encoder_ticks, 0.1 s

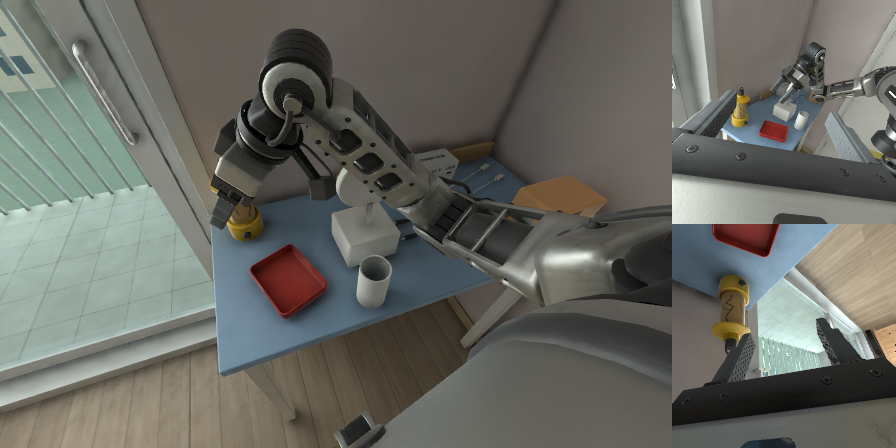R joints 46 22 -33 123 -128 105 16, 438 -64 247, 39 39 -83, -71 71 0, 76. L joints 12 38 37 119 -56 90 -32, 338 266 399, 30 -95 -7, -95 -30 1, 110. Torso joints 404. Base. Head -30 47. Camera 108 -40 516, 58 -34 -74, -50 -86 0
2574,2302,1671,3442,587,3247,2226,76,2186,2484,2473,3407,1411,3074,1683,110,404,0,0,2048,1703,2587

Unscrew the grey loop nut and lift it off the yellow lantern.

2635,2301,1633,3367,619,3253,2223,76,2173,2463,2441,3424,1364,3053,1668,110,404,0,0,2048,1703,2587
